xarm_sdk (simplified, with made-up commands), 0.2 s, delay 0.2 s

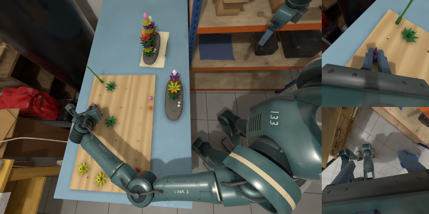R 307 -282 200, 0 0 -100, 0 -100 0, 110. L 676 465 36, 69 -31 -65, -40 -91 0, 13. Base. Camera 234 335 681, 30 -17 -94, -68 -73 -9
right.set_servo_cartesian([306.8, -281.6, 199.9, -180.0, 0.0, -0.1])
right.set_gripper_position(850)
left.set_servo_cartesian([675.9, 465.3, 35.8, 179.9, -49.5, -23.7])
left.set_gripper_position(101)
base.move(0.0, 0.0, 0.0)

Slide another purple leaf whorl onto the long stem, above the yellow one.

left.set_servo_cartesian([674.6, 463.4, 59.8, 179.9, -49.4, -23.7])
left.set_gripper_position(2)
base.move(-0.2, 0.1, 0.0)
